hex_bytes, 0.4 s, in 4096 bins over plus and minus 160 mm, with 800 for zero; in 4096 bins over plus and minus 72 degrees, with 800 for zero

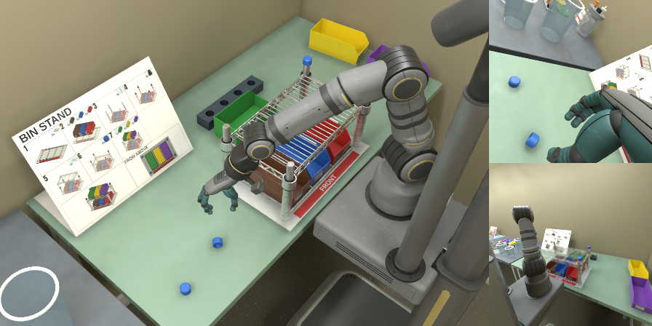R -48 998 755, 11 99 -8, -99 11 -1, 40, tips 13 13 104, 18 66 105, 3 66 105. Base. Camera 1146, 1 74 67, 100 -1 0

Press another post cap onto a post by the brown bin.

803898A898067F87AD7ED800800800800800800800800800800800800
